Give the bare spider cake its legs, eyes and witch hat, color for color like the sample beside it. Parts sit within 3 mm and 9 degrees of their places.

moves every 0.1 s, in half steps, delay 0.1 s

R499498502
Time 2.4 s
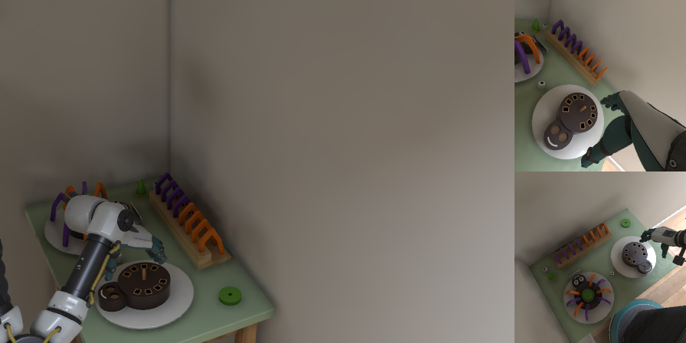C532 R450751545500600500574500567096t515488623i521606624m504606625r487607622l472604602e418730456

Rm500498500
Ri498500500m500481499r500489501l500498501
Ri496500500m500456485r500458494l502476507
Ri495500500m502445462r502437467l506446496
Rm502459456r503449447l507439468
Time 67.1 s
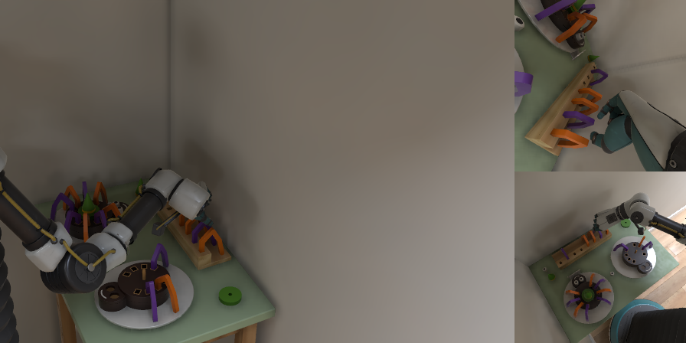C532 R489754599544584532450493586015t515526624i515569625m507543568r490541560l479539555e432715502

R522484468484504520500l500501503
R514496478489504513500m500500502r500500504l500500504
R506500489493502508500m500501502r500500502l500500503
hold
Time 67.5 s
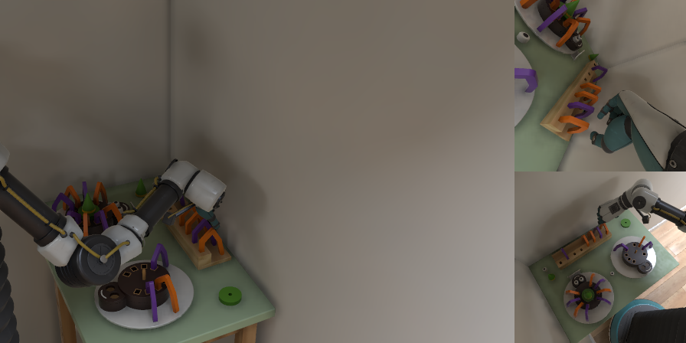C532 R492753594536590524453495588014t515526624i515569626m507542571r490541565l478539559e437712502

R498498499
Rm500501501l501500500
Rm500501501
hold
Rm500501501
hold
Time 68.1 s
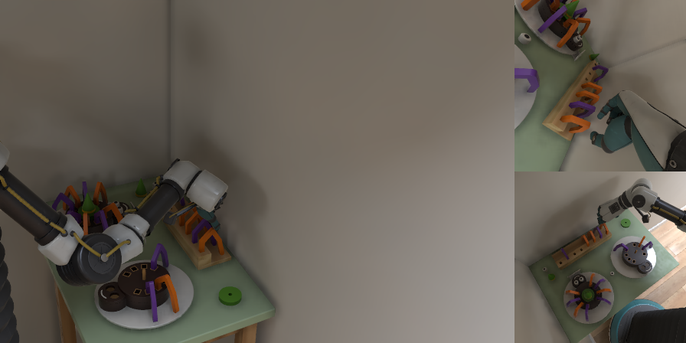C532 R493754594535591524453495588015t515526624i515568625m507544574r490540566l479539559e437711503

hold
R497504501t500504501i500494500
R497514501
R497522501t500504500
R498524499i500497499
R498520499t500502500i500499500
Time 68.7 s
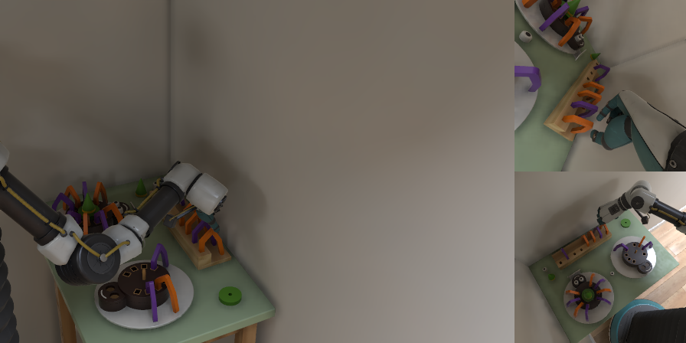C532 R493756594535591524453495588009t515529625i515563626m507544574r490540566l479539559e436712504

R498512499t500501500
Ri500501500
hold
R496498499
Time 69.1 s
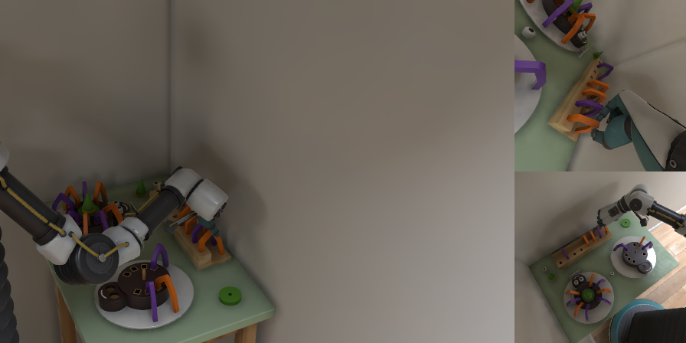C532 R493760594535591524453495588007t515531624i515562625m507544574r490540566l479539559e435713505

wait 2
R497496501
Rt500505500i500496500
hold
R498498499t500505500i500496500
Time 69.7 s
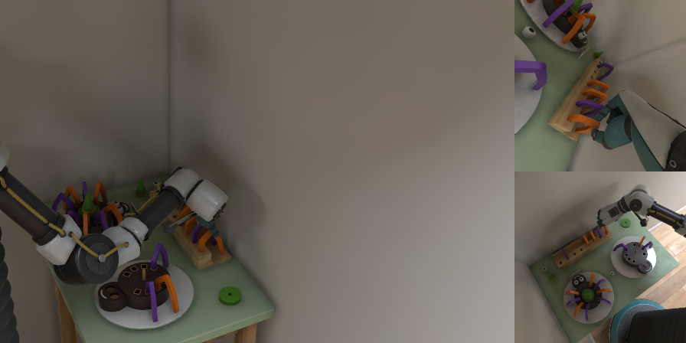C532 R493760594535591524453495588006t515532624i515562625m507544574r490540566l479539559e435713505

Rt500505500i500496500
Rt500501500i500497500
Rt501504499i501496499
R498494499t501508497i501492497m500500497r500500498l500500498
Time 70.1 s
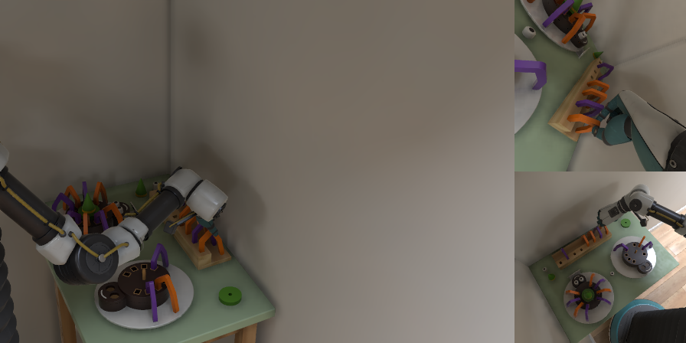C532 R493760594535591524453495588000t515536625i516558626m507544574r490540566l479539559e435713505

R496480499t501512496i502490496r500500497
R492458497500496500500m500500497l501500497
R481428493502486501500t501512496i502489496m500500497r500500497
R469406487502472501500m500500497r500500497l501501498
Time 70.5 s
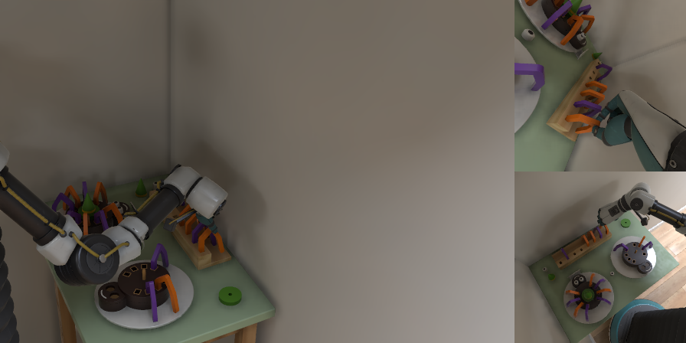C532 R492757594535591524452495588000t515537624i516557625m507544571r490540563l479539557e436712503

R446404474500452500500m500500497l500500498
R424414464500434500500m500500497r500500497l500500498
R409438458499422502500
R401464456499416502500m500500497r500501497l500501498
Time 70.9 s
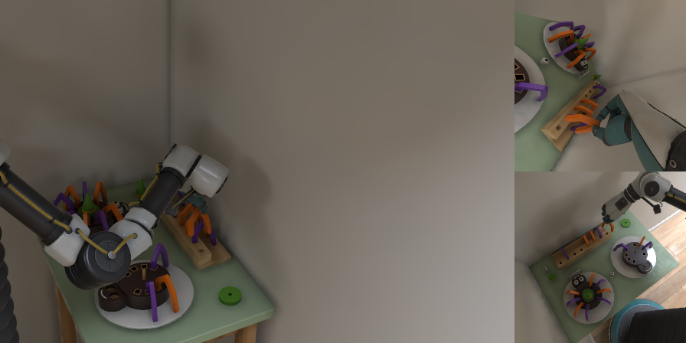C532 R483740590527590533429495570000t515537624i516557625m507544568r490540560l479539554e444704494

R401494456499412502500
R404520459499414502500m500500497r500501498l500501498
R415546465499424502500
R427566472499436502500
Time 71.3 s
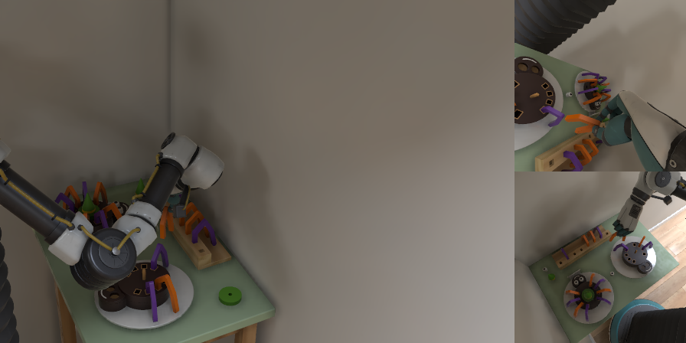C532 R463737581505591542402496521000t515537624i516557625m507544565r490541558l479541552e446701492

R451568482497458501500m500501499r499501499l500501499
R472558490497476501500
R489538496
R494522498
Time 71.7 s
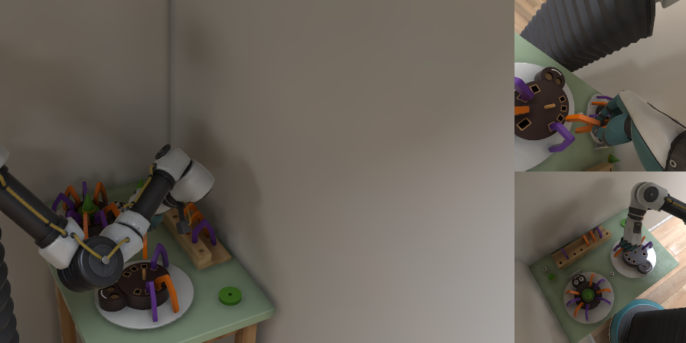C532 R453750577491591541401495489000t515537624i516557625m507545563r490542556l478542551e439710498

hold
hold
hold
hold
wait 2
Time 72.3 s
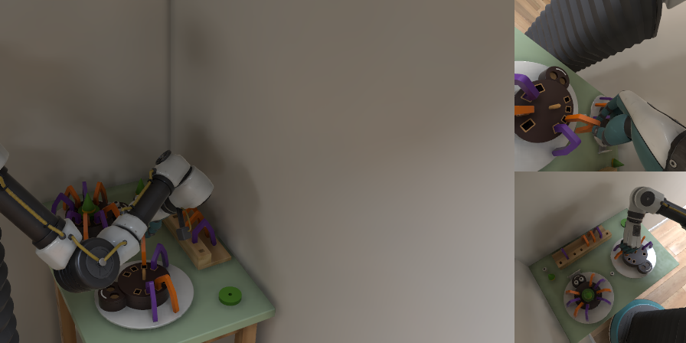C532 R452753577490591540401495488000t515537624i516557625m507545563r490542556l478542551e437711499

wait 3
R499500502502500501500
R501504504501502503500
R501510504501502503500
R499512502
R498516499
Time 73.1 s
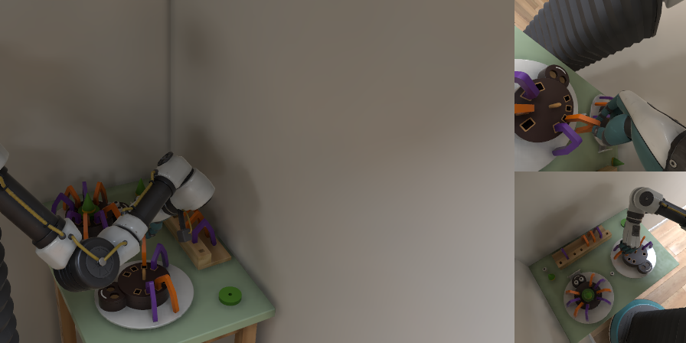C532 R452755578489591541401493489000t515537624i516557625m507545563r490542556l478542551e437712499

R496520499
R496520499
R498516499
R498508499
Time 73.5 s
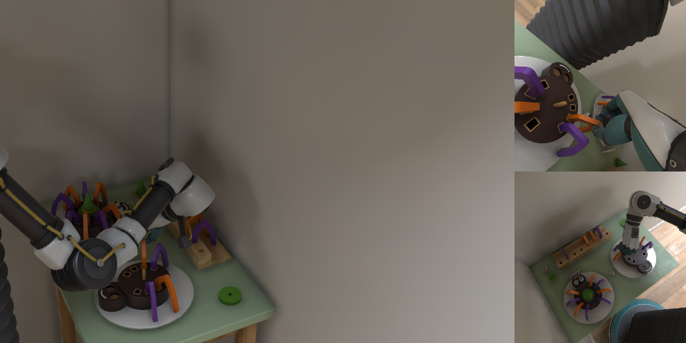C532 R452759577489590541401493489000t515537624i516557625m507545563r490542556l478542551e435713501

R498502499
hold
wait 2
R498496499t501506498i500495498
Rt501500500i500499500
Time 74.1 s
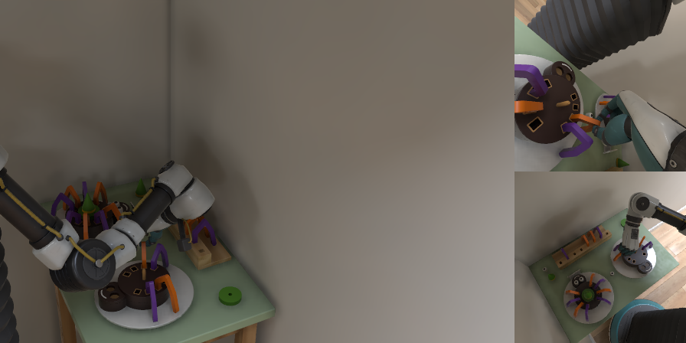C532 R452760577489590541401494489000t515537624i516558625m507545563r490542556l478542551e435713501

Rt500498500i500502500
R497492501t500496500i500504500
R501474503500502500500t500492500i500507500m500500502r500499502l500499501
R507456509501510498500t500492500i499507500m500501504l501497503
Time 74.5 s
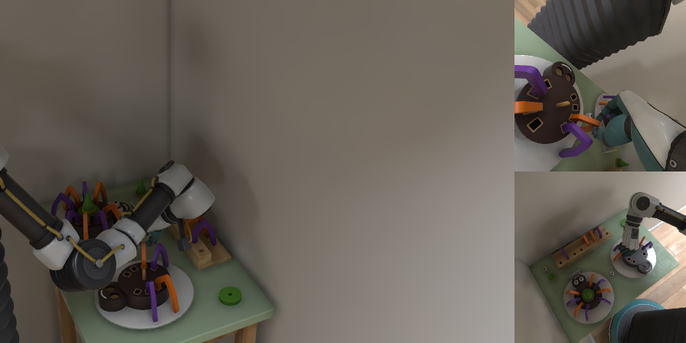C532 R453759577489590541401493489006t515533624i516562625m507545563r490542557l478541551e435713500

R534450529501536498500t500495500i499504500m500499504r500499506l501498505
R562456552500566500500m499498507r500499504
R586472569500588500500l500500502
R595486577501596498500m499501504r500500502l500500502
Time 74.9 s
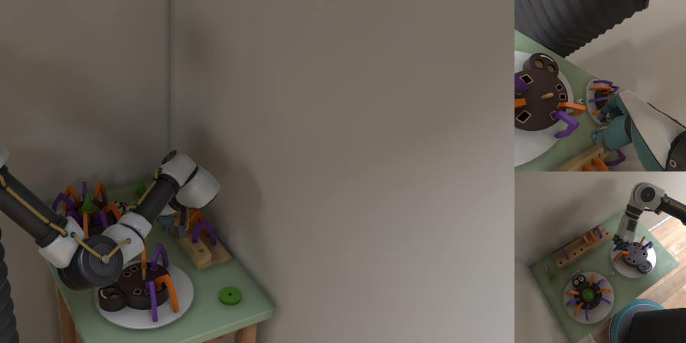C532 R462751584503591542402494519012t515528624i515566625m506543569r490540562l479539556e439710498

R595498579501596498500m500500502
R587504576501590498500m500500502r500500502
R569508563501574498500m500500502r500500502l501500502
R551510546501556496500m500500502r500500502
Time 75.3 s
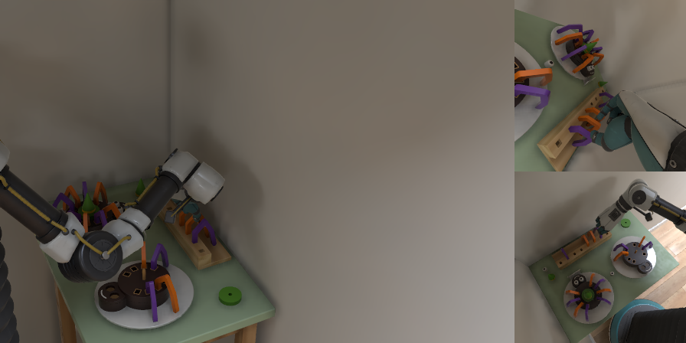C532 R481751599526591532431494572012t515528624i515566625m506543573r490540564l478539557e437711505

R531510526501534496500r500500502
R514508514501518498500l500500501
R505504504
hold
